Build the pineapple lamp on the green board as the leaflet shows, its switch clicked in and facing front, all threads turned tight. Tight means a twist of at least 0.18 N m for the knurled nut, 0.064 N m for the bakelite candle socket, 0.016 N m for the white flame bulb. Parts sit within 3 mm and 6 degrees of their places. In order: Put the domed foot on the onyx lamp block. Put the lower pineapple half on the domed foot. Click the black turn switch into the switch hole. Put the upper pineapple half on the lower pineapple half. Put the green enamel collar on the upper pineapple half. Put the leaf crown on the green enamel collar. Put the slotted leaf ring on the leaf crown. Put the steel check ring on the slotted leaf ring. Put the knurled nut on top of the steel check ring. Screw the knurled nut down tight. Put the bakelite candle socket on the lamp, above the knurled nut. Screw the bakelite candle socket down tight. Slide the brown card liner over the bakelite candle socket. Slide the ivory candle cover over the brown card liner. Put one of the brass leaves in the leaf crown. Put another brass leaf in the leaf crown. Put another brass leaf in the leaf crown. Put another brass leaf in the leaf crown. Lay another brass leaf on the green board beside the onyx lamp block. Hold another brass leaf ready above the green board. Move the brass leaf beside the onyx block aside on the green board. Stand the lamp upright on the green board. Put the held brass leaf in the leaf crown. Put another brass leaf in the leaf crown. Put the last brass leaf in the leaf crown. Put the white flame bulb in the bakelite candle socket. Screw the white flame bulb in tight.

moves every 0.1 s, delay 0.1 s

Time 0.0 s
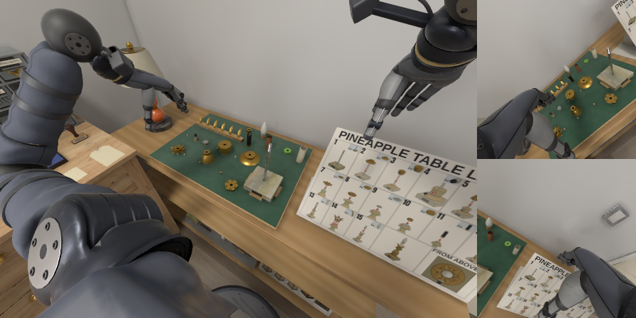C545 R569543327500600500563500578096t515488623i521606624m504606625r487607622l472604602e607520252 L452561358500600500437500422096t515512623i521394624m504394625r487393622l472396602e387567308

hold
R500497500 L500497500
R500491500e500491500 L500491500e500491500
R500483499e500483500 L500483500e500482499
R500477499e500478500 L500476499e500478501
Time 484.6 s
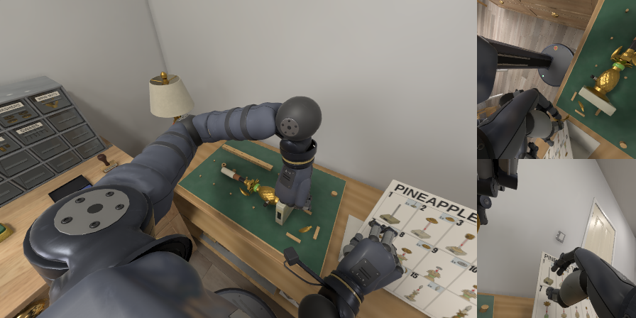C545 R578600294562545564548414514030t515524625i524569625m506569625r490540567l479539560e584626200 L543590314566573516557437553000t514461625i516445626m507457571r490460564l479460558e467570354

L502505502
hold
hold
hold
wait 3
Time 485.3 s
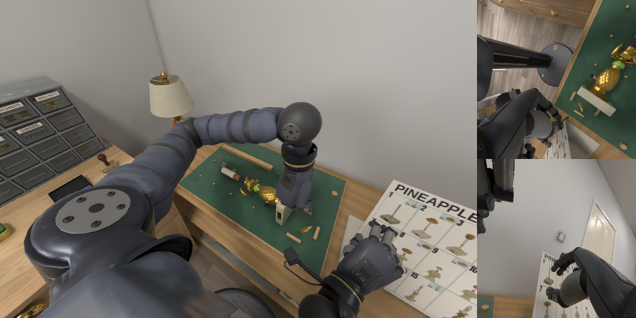C545 R578600294562545564548414515030t515524625i524569625m506569625r490540567l479539560e584625199 L543592314566573515557437553000t514461625i516445626m507457571r490460564l479460558e467571353

L502500501499504499500
L504501503498507497500
L505502504496509496500
L506502505496510497500
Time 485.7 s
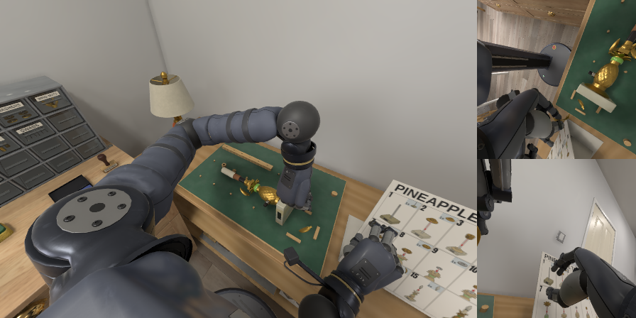C545 R578600294562545564548414515030t515524625i524569625m506569625r490540567l479539560e584625199 L545592315569571509559437551000t514461625i516445626m507457571r490460564l479460558e466572353

L507501505496510497500
L506501504497509497500
L505501504498507498500
L503501503498505498500
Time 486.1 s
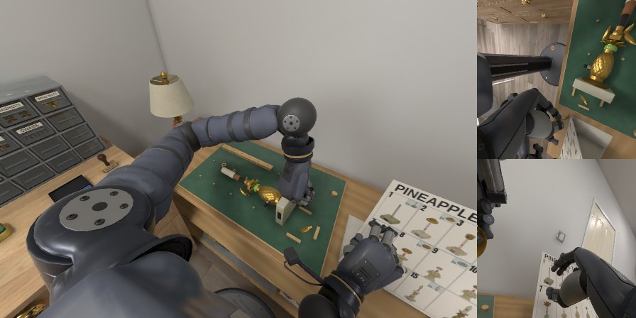C545 R578600294562545564548414515030t515524625i524569625m506569625r490540567l479539560e584625199 L547593316573569495563437546000t514461625i516445626m507457571r490460564l479460558e464574353

hold
L500500500
hold
hold
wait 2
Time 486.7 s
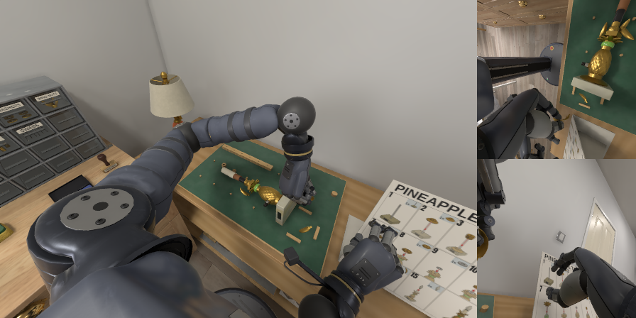C545 R578600294562545564548414515030t515524625i524569625m506569625r490540567l479539560e584625199 L548593317573567492563437545000t514461625i516445626m507457571r490460564l479460558e463575353

hold
L500500501496504502500
L500501502493507503500
L500503501495505502500
L500503500
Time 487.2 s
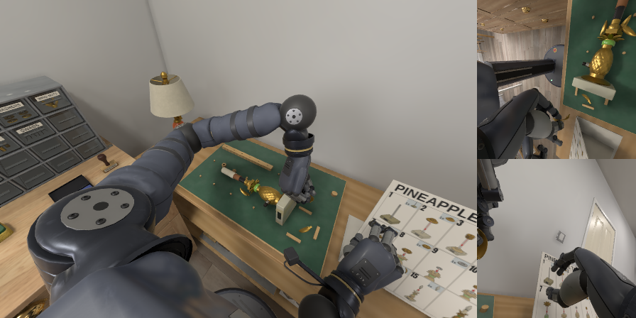C545 R578600294562545564548414515030t515524625i524569625m506569625r490540567l479539560e584625199 L548594317571569483568441544000t514461625i516445626m507457571r490460564l479460558e464575353

L500503500
L500503500
hold
L500501500
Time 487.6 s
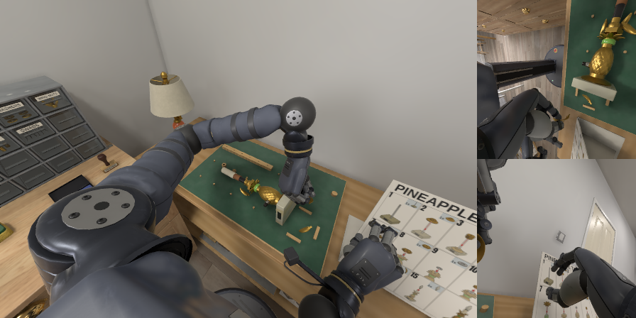C545 R578600294562545564548414514030t515524625i524569625m506569625r490540567l479539560e585625199 L548595317571569483568441544000t514461625i516445626m507457571r490460564l479460558e464576352

L500501500
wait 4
Rt500499500i500502501
Rt500491501i499511502m499492496
Rt500480502i497522502m499478478
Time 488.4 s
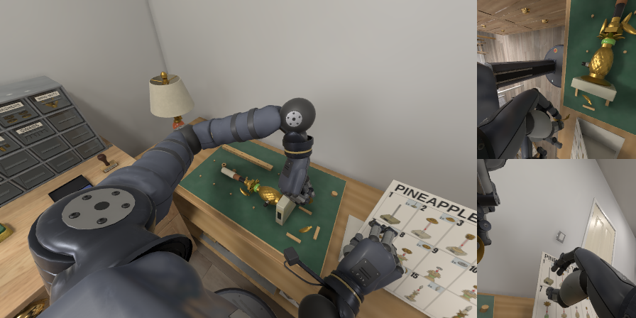C545 R578600294562545564548414515030t515524625i524570625m506569625r490540567l479539560e584625199 L548595317571569483568441544000t514461625i516445626m507457571r490460564l479460558e464577352

Rt500470499i494528499m500478463
Rt501476498i495523497m501487461
Rt500484497i494514496m501497475
Rt500492498i497506498m501498490
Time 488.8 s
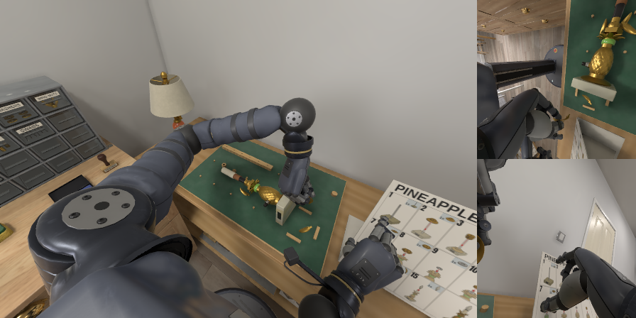C545 R578600294562545564548414515061t515496625i518600626m506545588r490540567l479539560e584625199 L548595317571569483568441544000t514461625i516445626m507457571r490460564l479460558e464576352

Rm500498494
Rm500499496
Rt500499500
R499502502t500513501i500492501 L499500503
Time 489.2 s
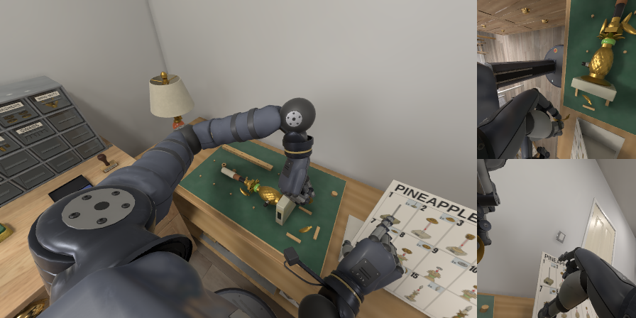C545 R578600294562545564548414515071t515488623i515606624m506544575r490540567l479539560e584625199 L548595317571569483568441544000t514461625i516445626m507457571r490460564l479460558e464576352

R497506506499498501500t500516501i500489501 L498501510500499501500
R495510509497494504500t500514501i500487501 L496502519500493503500
R495511510494490507500t500512500i500486500 L495502527499484507500
R495510510492487509500t500513500i500486500 L494502529499478509500
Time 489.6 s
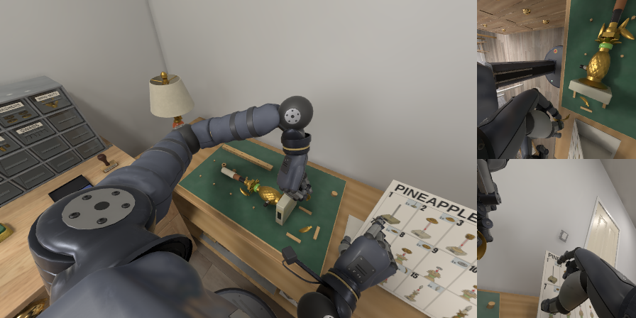C545 R577603296559548565550415518051t515503624i516594625m506544574r490540567l479539560e584626200 L547596321570570486567443547000t514461625i516445626m507457571r490460564l479460558e462576352

R496509509491485510500t500513500i500488500e518490496 L495502525498475510500
R497509508490484510500t500511500i500488500 L496502522497474511500
R498508508489484509500t500509500i500488500 L497501522497474511500
R498508509488484508500t500508500i500488500 L497501522496475511500
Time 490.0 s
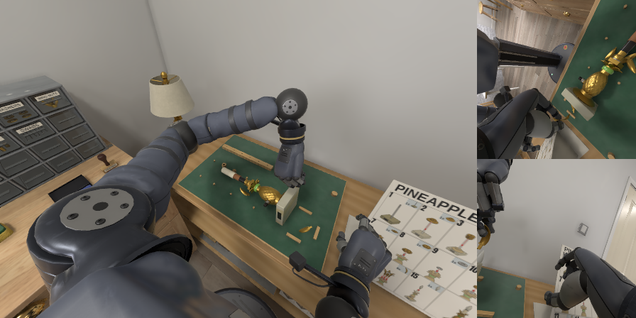C545 R574608301536564568555426540028t515518625i516577625m506544574r490540567l479539560e591622198 L545597333560580506554454571000t514461625i516445626m507457571r490460564l479460558e460574353

R497508509488484507500t500509500i500489500 L497502522495475510500
R496508509487483505500t500509500i499496500 L497502523494475509500
R496508510487483504500t500504500i500496500e528477507 L497502523494475509500
R496509510486483504500t500500499i500499500 L497501523493476509500
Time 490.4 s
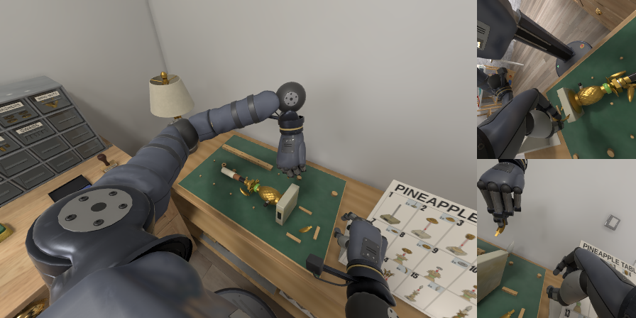C545 R572612305514578560548441565011t515528625i515564625m506544574r490540567l479539560e601615198 L543598344541589519529467590000t514461625i516445626m507457571r490460564l479460558e460572354

R497510510485483503500t500504499i501494499m500500499r500500499l500500499 L497502523492476508500
R497509510486482501500t500502500i500498500m500500501 L497502524492476507500
R496509510486482500500t500504499i500496499m500500499 L496502525491476506500e497496501
R495510509485482499500t501508498i501492498m500500497r500500497l500501498 L496501525490476505500
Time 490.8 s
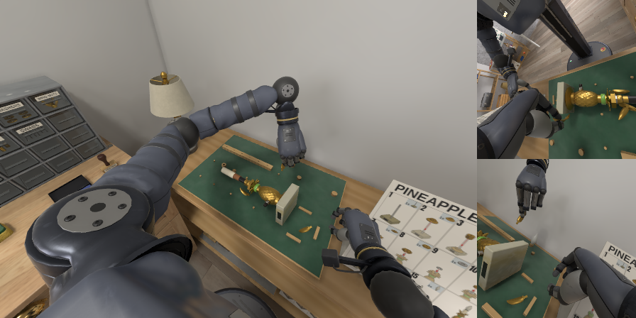C545 R570616308497590544530459586005t515532624i516560625m506544574r490540566l479539559e611605203 L540599354522595520497480598000t514461625i516445626m507457571r490460564l479460558e461571354

R495510509486481497500t500500501i500501500m500500501r500500501l500500501 L496502525490477505500
R495510510486481496500i499504501m500500502r500500501 L496503525490477504500
R495510510486481496500t499496501m500500502 L496503526490477503500
R495511509487481495500 L495503528490480502500
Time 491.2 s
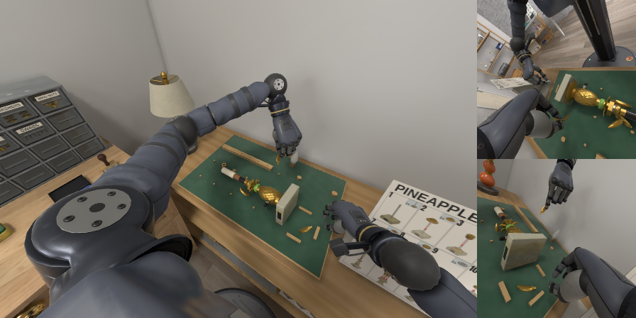C545 R568621312492597522503478597003t515533624i516559625m506544574r490540566l478539560e618595213 L538600365509599510464494593000t514461625i516445626m507457571r490460564l479460558e460571354

R494513509488481493500 L494503529492484501500
R494518508490484493500 L495502526495489500500
R496524506493489495500 L496501519498494500500
R498524503496494498500 L498501510499498500500
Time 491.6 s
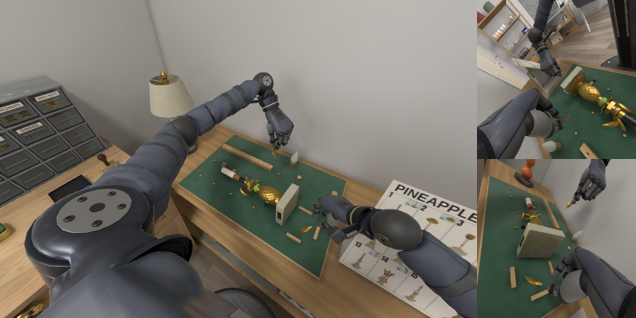C546 R566627315498600503476497597005t515532624i515561625m506544575r490540566l478539560e618589224 L536602376506600499442504581000t514461625i516445626m507457571r490460564l479460558e461570354

R499518501
R500510500
hold
L499500500
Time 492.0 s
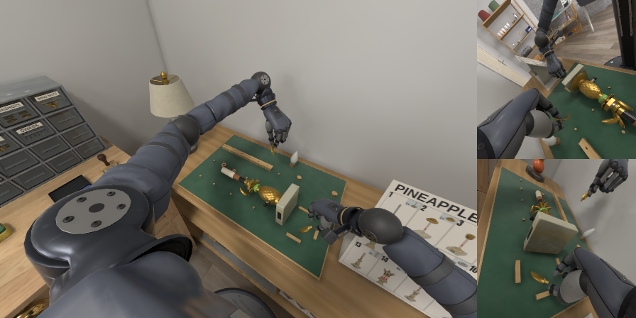C545 R565635316500600499470501595005t515532624i515561625m506544575r490540566l478539560e616591226 L535602379506600498440505580000t514461625i516445626m507457571r490460564l479460558e461570354

R500500500
hold
hold
R500504500
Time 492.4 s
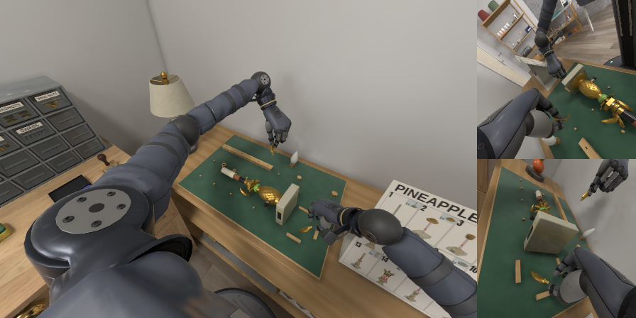C545 R565636316500600499470501596005t515532624i515561625m506544575r490540566l478539560e616592226 L535602379506600498440505580000t514461625i516445626m507457571r490460564l479460558e461570354

R500508501
R500511502
R500512501
R499512500
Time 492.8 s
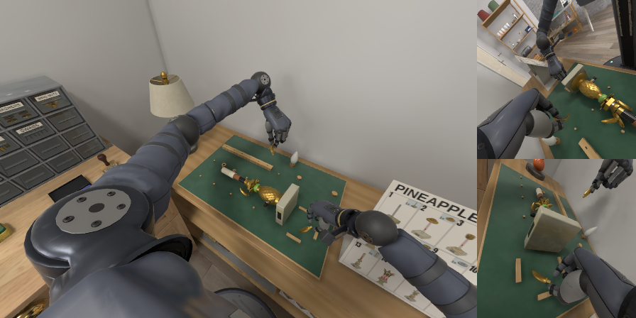C545 R565639317500600499470501596005t515532624i515561625m506544575r490540566l478539560e616593226 L535602379506600498440505580000t514461625i516445626m507457571r490460564l479460558e461570354

R500511500e499501500
R500508501
R501505500
R499504499
